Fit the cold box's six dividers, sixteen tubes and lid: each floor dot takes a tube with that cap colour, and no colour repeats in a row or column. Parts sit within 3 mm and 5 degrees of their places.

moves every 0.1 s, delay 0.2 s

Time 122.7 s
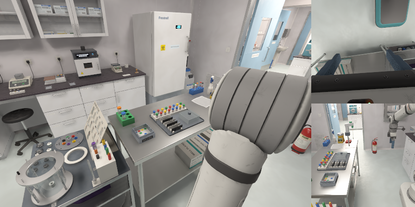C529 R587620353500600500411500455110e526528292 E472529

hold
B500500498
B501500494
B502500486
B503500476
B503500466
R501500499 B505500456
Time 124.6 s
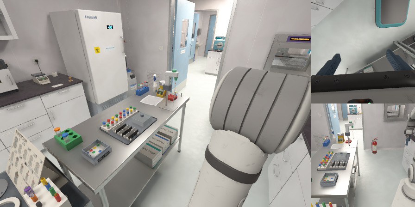C529 R588620353500600500411500455110e526528292 E472529

B511500373
R500498497 B513496373
B513497375
B510501381
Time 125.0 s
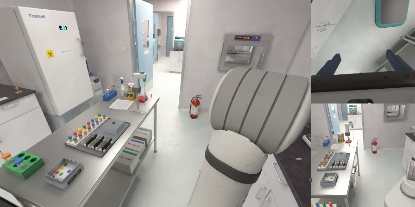C529 R588619353500600500410500456110e526528293 E472529

B512497383
B514494387
B509501399
R496496492 B510500395
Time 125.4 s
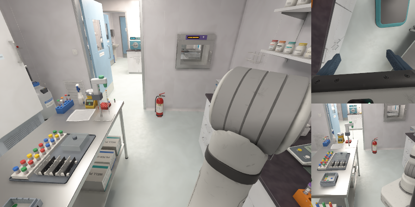C529 R588621352499600499410499456110e525528289 E472529

B513495401
R504506511 B510499407
B507503411
B509499414
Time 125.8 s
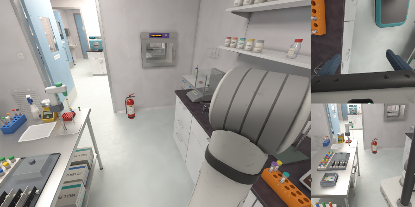C529 R587621352499600499410499456110e525528289 E472529

B509497417
B506502425
B506501427
B507498434
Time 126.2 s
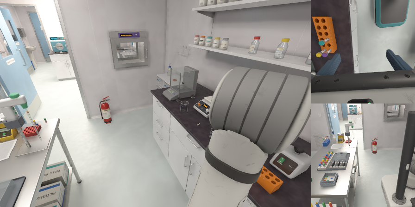C529 R588621353499600499410499456110e526528291 E472529

B505500441
R499500499500499500500 B504501448
R497497496 B504499455
B503499463
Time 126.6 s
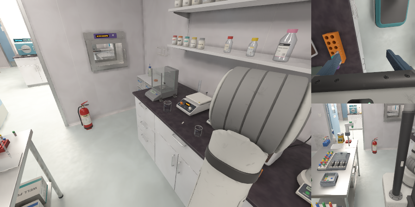C529 R588620353500600499410499456110e526528291 E472529

B501500472
hold
B502500491
R500501503 B505500501
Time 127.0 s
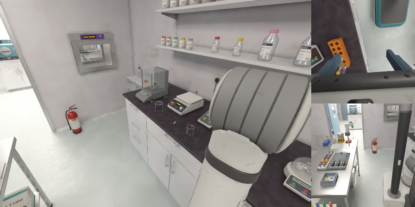C529 R588620353500600500411500455110e527528292 E472529

B510500512
B514500525
R499500501 B519501540
B524501554
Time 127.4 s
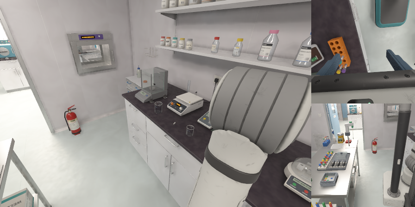C529 R587620353500600500411500455110e526528292 E472529

B528501565
R499500501 B531501574
B535502585
R499500501 B539503594
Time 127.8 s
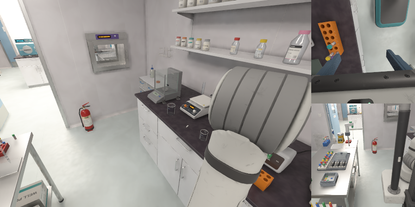C529 R587620353500600499411500455110e528528290 E472529

B541503599
B543503606
B547506613
R495499501 B548506615
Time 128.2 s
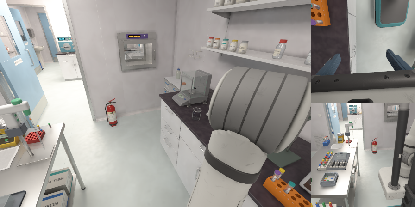C529 R587620354500600499411500455110e528528290 E472529

B547503614
B549507619
R499500500500499500500 B552511613
B548505603
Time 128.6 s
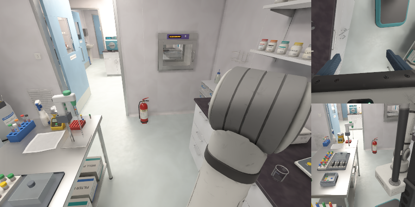C529 R586621354499600500411499455110e526528290 E472529

B546505606
B548511594
B545508584
B540504578
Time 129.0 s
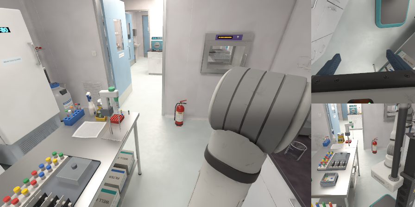C529 R586621354499600499411498454110e526528290 E472529

R512503497 B539509571
B537511558
R493497500 B531506550
B527508544
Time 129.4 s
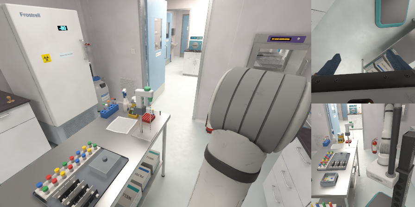C529 R588620353501600499411500454110e529527291 E472529

R503501499500501500500 B524511533
B519509529
B514509524
R505501498 B509511513
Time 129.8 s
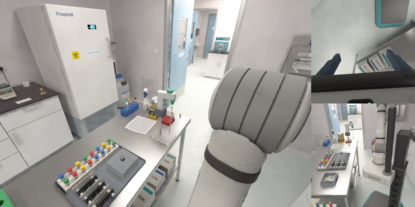C529 R588620353501600499411500455110e528528291 E472529

R498499499 B504511506
hold
hold
hold
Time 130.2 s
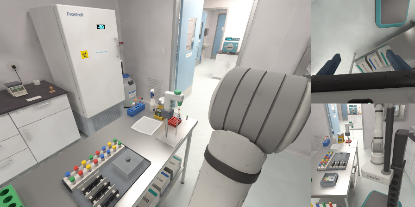C529 R588620353500600499411500455110e527528291 E472529

hold
B500500500 E508505
E532518
E566536
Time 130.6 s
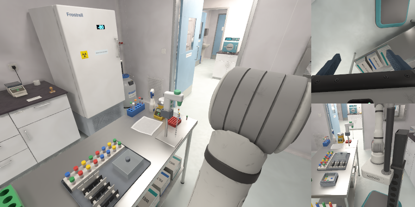C529 R587620353500600499411500455110e526528292 E472529

E599554
E619565
E621566
E604556
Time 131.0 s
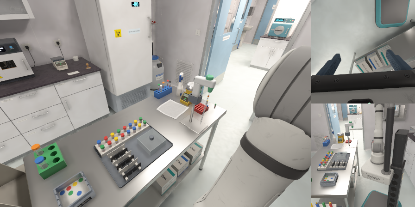C537 R617617324500600499402500480110e542524281 E488537

E570538
hold
hold
hold
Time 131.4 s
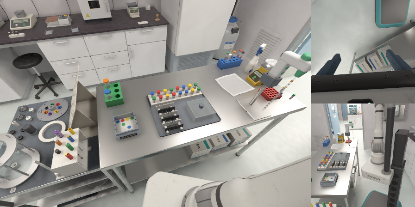C550 R645612268500600499402500521110e559520259 E511550

hold
hold
hold
R492503506500502500460
R483506514500504500460
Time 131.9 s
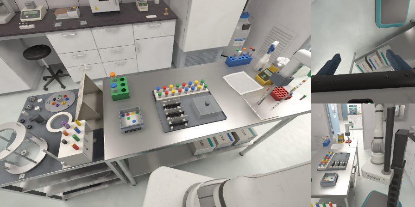C551 R646612263500600499403500524110e560519257 E513551

R470510525500507500460
R461513532500509500460
R455515536500510500460
R455515537500511500460
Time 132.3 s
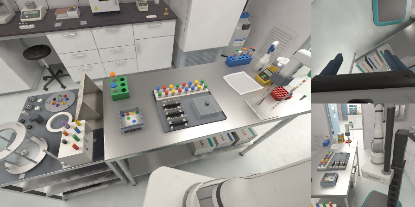C551 R638615271500600499405500531095e555518257 E513551

R455515537501511500460
R455515537501511500460
R455515537501511501460
R455515537501511501464
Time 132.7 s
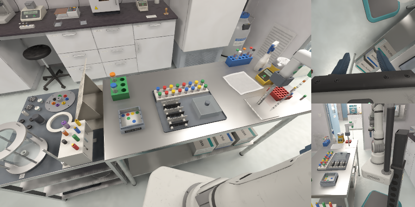C551 R619621286500600499411501545059e545517257 E513551

R456516537501510501500
R455516537500510500500
R455515538500511500500
R455515538501511501500
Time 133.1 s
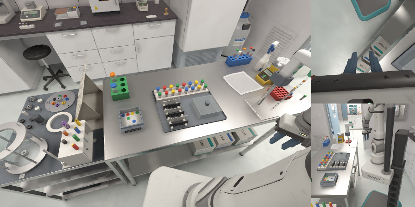C551 R602628301500600499419501558023e539517256 E513551

R455515538501511501500
R455515538501511501500
R455516538501511501500
R455516538501511501500
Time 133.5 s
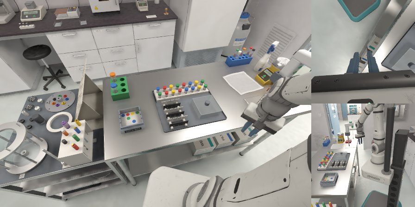C551 R583634317500600499429501570018e540517258 E513551

R455516538501511501500
R454515538501510501500
R455515538501510500500
R455515538500511500500
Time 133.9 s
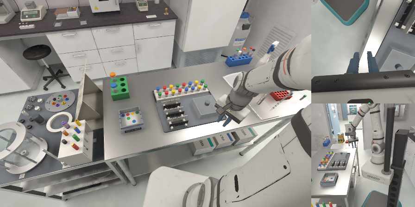C551 R565641332500600499440501580018e542518267 E513551

R455515539500511501500
R455516539501511501500
R455516538501511501500
R454515538501511501500
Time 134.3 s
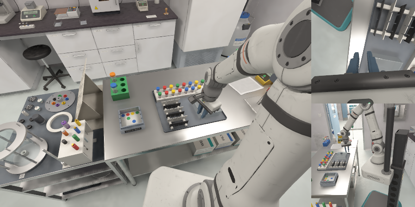C551 R545648350501600499455501589018e539522285 E513551

R454515539501511501500
R456515538501510501500
R462514532500509501500
R470511526500507501500
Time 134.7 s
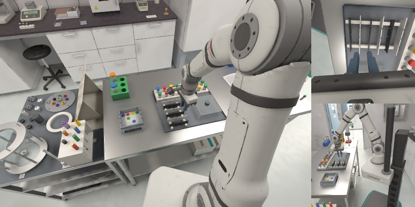C551 R529653363500600500468500595018e534526297 E513551

R480506517501505500500
R489503509
R496501504
R500500502500500501500
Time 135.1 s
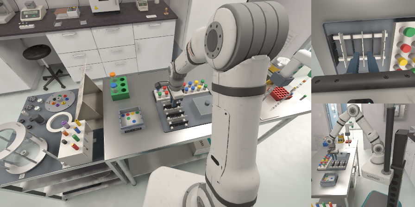C551 R518657372501600500476500597018e528532307 E513551

hold
hold
R504504499500501500500
R508509498
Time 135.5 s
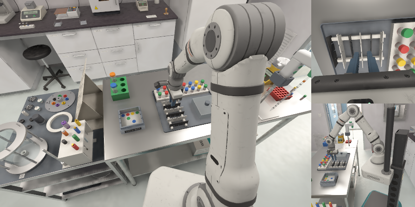C551 R518657373500600500476500597018e528532308 E513551

R509511498500502500500
R508510499
R505514499
R502520500
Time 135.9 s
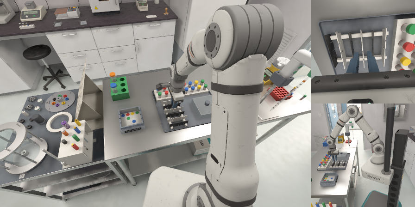C551 R520660372500600500478500598018e529533309 E513551

R500522500
R499520500
R500513499
R500508499500500500482
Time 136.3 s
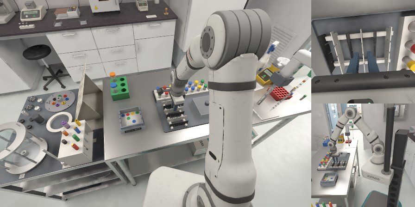C551 R521669372500600500479500598018e528537315 E513551

R500503500
R500502500
hold
hold
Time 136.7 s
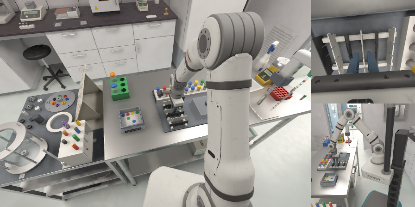C551 R521671372500600500479500598009e528538316 E513551

hold
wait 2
R500495500
R500490500
R500481500
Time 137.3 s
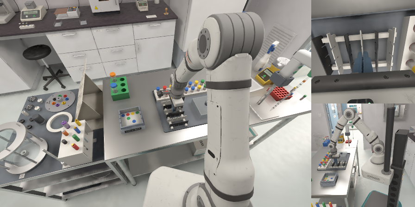C551 R521672372500600500479500598001e528538316 E513551

R497475499
R484472498
R468474495
R454483493
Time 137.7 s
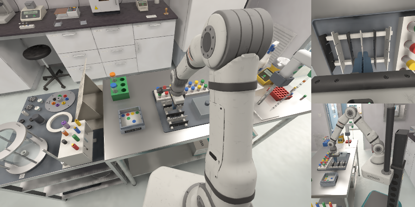C551 R521665372500600500479500598001e529535312 E513551

R447492492500499500500
R444498492
R443499492
R443498492
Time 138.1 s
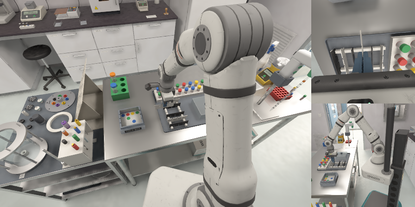C551 R504657370500600500478500598001e522533307 E513551

R443498491500499500500
R444498492
R446498492500499501500
R454498493
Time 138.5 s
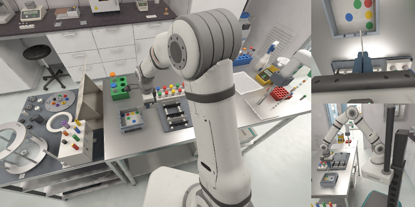C551 R478657367501600500477500597001e508535305 E513551

R464498494
R478499497
R488499499
R496500500
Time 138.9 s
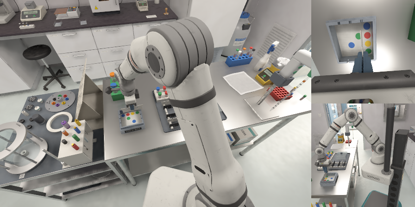C551 R462656365500600500476500597001e502538305 E513551

hold
R500500500
hold
hold
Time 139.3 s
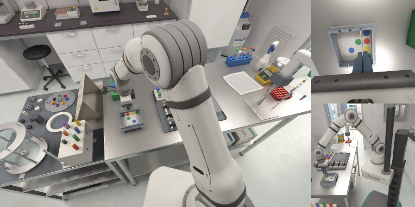C551 R458656364500600500476500597001e500538305 E513551

R501505500500499500500
R501510500
R501512500
R500512500
R500514500
R500517500
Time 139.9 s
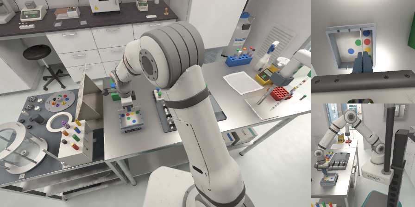C551 R459659364500600500475500597001e499540306 E513551

R500517500
R500514499
R500509499
R500506500
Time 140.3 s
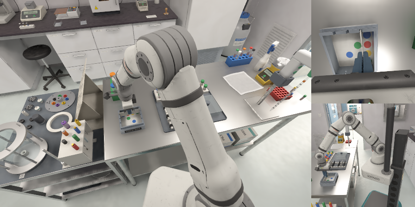C551 R459666364500600500476500597001e498542309 E513551

R500503500
hold
hold
R500501500500500499512
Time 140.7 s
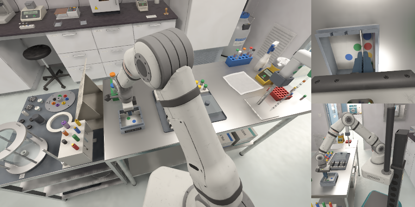C551 R458668364500600500476500597001e496544310 E513551

hold
hold
hold
hold
hold
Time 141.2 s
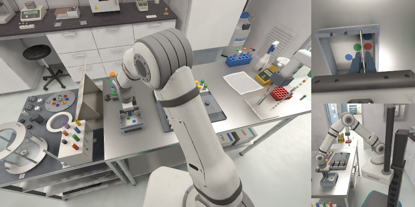C551 R459669364501600500476500597013e496544310 E513551

R500495500
R500487500
R510481499
R527481497
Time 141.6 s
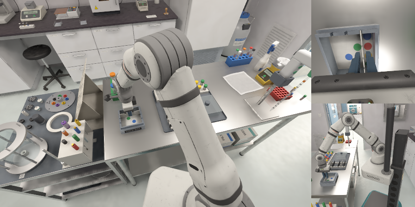C551 R459667364501600500476500597013e497543309 E513551

R544487496499501500505
R553495495
R557501495500501500500
R559502494
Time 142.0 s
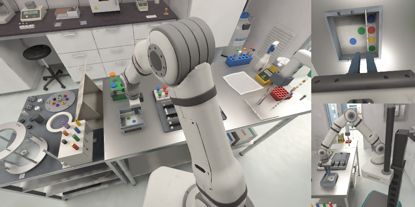C551 R471661363500600500476500597015e503538307 E513551

R560501494
R559502494500501500500
R559502494
R559502494500501499500
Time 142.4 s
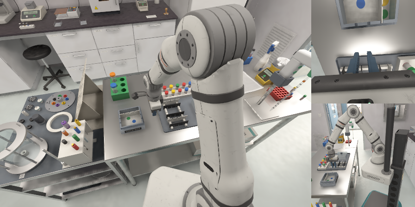C551 R498662360500600500477500597018e518532304 E513551

R554501495
R544501496
R531501497
R519501498
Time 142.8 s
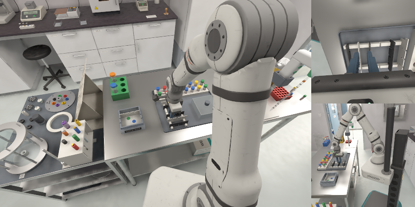C551 R519663357500600500478500598018e528529302 E513551

R509500499
hold
hold
hold
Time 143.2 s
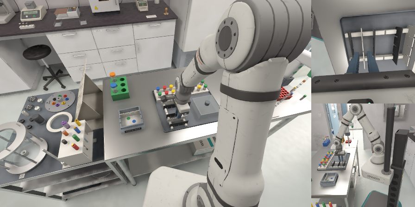C551 R525663357500600500478500598018e531529302 E513551

R499507500500501500500
R499513500
R499518500500501500500
R500518500
R500513500
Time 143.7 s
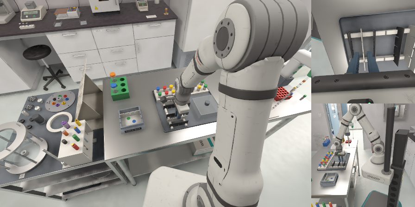C551 R524666357500600500479500598018e530531306 E513551

R500508500500500500482
R500504500
hold
hold
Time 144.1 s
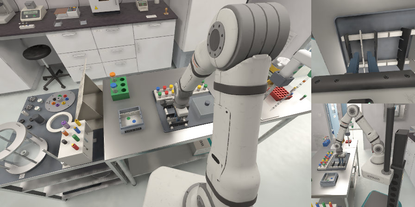C551 R524671357500600500479500598018e530533308 E513551

R500500500
hold
hold
hold
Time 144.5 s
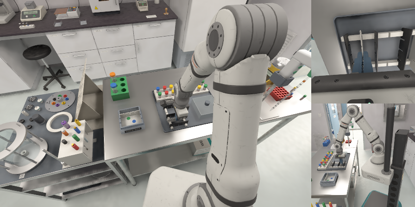C551 R524672357500600500479500598001e530533309 E513551

hold
R500496500
R500490500
R500481500
R498474500
R485471500
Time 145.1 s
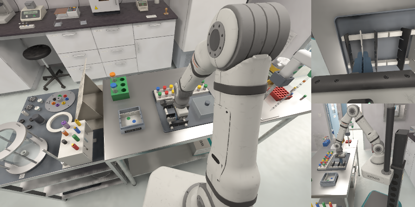C551 R524670357500600500479500598001e530532308 E513551

R468472499
R453482499499499500500
R445492500
R442499500
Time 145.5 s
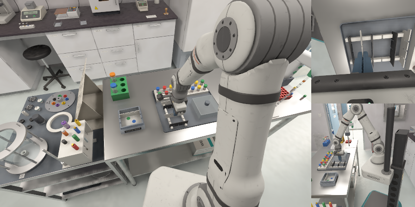C551 R518659357500600500479500598001e528528299 E513551

R441500500500499500500
R441500499
R441500500500499501500
R442500500500499501500
